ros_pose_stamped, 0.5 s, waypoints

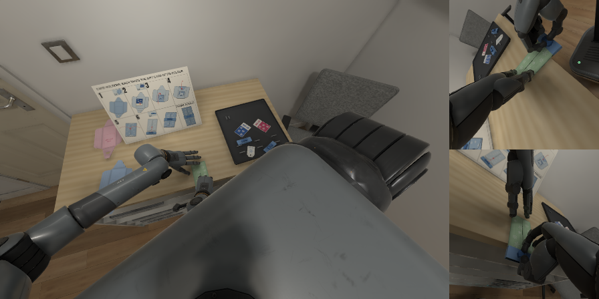R 299 -71 868, 5 -4 -100, 76 -65 7, 0, tips 18 35 108, 25 54 109, 6 45 64, -14 43 56. L 461 -27 898, 33 16 -93, 29 92 26, 47, tips 71 -87 87, 34 -145 94, 6 -157 97, -22 -148 92. Base. Camera 99 -37 1615, 36 -28 -89, -61 -79 0
right_pose: {position: {x: 0.2993, y: -0.0707, z: 0.8680}, orientation: {x: 0.908, y: 0.417, z: 0.017, w: 0.029}}
right_gripper: {position: 0.0000}
right_thumb: {thumb_x: 0.0175, thumb_y: 0.0346, thumb_z: 0.1077}
right_index: {index_x: 0.0246, index_y: 0.0544, index_z: 0.1085}
right_middle: {middle_x: 0.0056, middle_y: 0.0450, middle_z: 0.0639}
right_ring: {ring_x: -0.0136, ring_y: 0.0431, ring_z: 0.0560}
left_pose: {position: {x: 0.4609, y: -0.0265, z: 0.8980}, orientation: {x: 0.166, y: 0.968, z: 0.110, w: 0.153}}
left_gripper: {position: 0.0470}
left_thumb: {thumb_x: 0.0709, thumb_y: -0.0872, thumb_z: 0.0866}
left_index: {index_x: 0.0336, index_y: -0.1448, index_z: 0.0942}
left_middle: {middle_x: 0.0056, middle_y: -0.1567, middle_z: 0.0969}
left_ring: {ring_x: -0.0223, ring_y: -0.1481, ring_z: 0.0924}
base: {forward: 0.0000, left: 0.0000, turn_left: 0.000}

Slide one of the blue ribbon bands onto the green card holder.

right_pose: {position: {x: 0.3113, y: -0.0769, z: 0.8735}, orientation: {x: 0.908, y: 0.417, z: 0.017, w: 0.028}}
right_gripper: {position: 0.0001}
right_thumb: {thumb_x: 0.0191, thumb_y: 0.0401, thumb_z: 0.1059}
right_index: {index_x: 0.0247, index_y: 0.0480, index_z: 0.1046}
right_middle: {middle_x: 0.0056, middle_y: 0.0445, middle_z: 0.0645}
right_ring: {ring_x: -0.0135, ring_y: 0.0431, ring_z: 0.0560}
left_pose: {position: {x: 0.4841, y: -0.0399, z: 0.8737}, orientation: {x: 0.168, y: 0.970, z: 0.113, w: 0.136}}
left_gripper: {position: 0.0464}
left_index: {index_x: 0.0342, index_y: -0.1459, index_z: 0.0924}
left_middle: {middle_x: 0.0056, middle_y: -0.1566, middle_z: 0.0967}
left_ring: {ring_x: -0.0227, ring_y: -0.1480, ring_z: 0.0933}
